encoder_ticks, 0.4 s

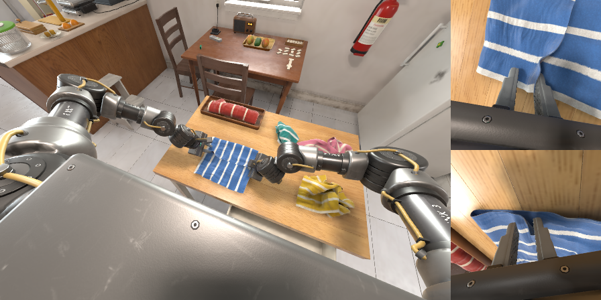R joints 68 10 -106 102 -46 -48 74, 467 30 866, 41 33 -85, -91 7 -41, 22. L joints 72 54 -115 114 -21 -31 -142, 478 263 866, 42 -30 -86, -91 -7 -42, 22. Torso joints 838. Base. Camera 115 26 1520, 50 20 -84, 37 -93 0
2819,2166,840,3211,1520,1499,2886,22,2864,2661,735,3344,1804,1693,435,22,838,0,0,2048

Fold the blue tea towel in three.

2845,2125,873,3218,1357,1541,3023,26,2920,2642,731,3380,1674,1685,545,26,838,0,0,2048
